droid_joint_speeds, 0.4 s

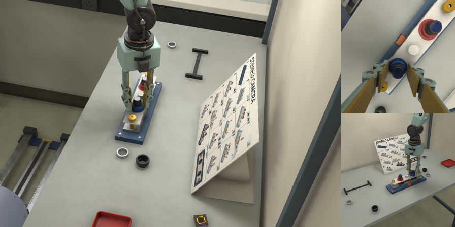R joints -23 41 119 0 20 -98, 641 254 893, 0 0 -100, 86 51 0, 47. Torso joints 165. Base. Camera 889 -829 1851, -9 74 -67, 98 19 8

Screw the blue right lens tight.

[0.00, 0.00, 0.00, 0.01, 0.01, -1.55, 0.73, 0.000, 0.000, 0.000, 0.000]
